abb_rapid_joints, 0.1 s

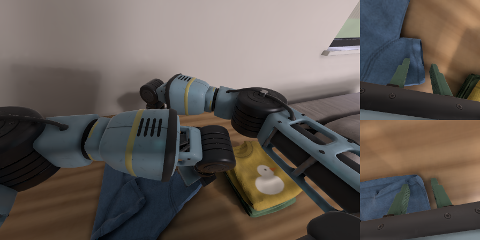R joints 129 7 -95 59 93 -85 52, 645 -37 779, 4 2 -100, 0 -100 -2, 43. L joints 133 -8 -97 98 81 -86 121, 420 -119 779, 26 2 -96, 25 -97 5, 40. Torso joints 253. Base. Head -16 38. Camera 243 -23 1165, 76 -21 -62, -27 -96 0
T_ROB_R: MoveAbsJ [128.6,7.0,-94.9,58.9,93.3,-85.1,51.7], vmax, fine, tool0;
T_ROB_R: g_MoveTo 42.6;
T_ROB_L: MoveAbsJ [133.2,-7.6,-97.2,98.0,81.2,-86.2,121.4], vmax, fine, tool0;
T_ROB_L: g_MoveTo 40.4;
Set_torso [252.7];
Set_base [0.0,0.0,0.0];
Set_head [-15.7,38.3];

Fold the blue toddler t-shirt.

T_ROB_R: MoveAbsJ [127.9,6.4,-95.2,58.0,92.9,-84.9,51.4], vmax, fine, tool0;
T_ROB_R: g_MoveTo 43.2;
T_ROB_L: MoveAbsJ [132.5,-7.7,-97.8,97.5,80.5,-85.7,121.2], vmax, fine, tool0;
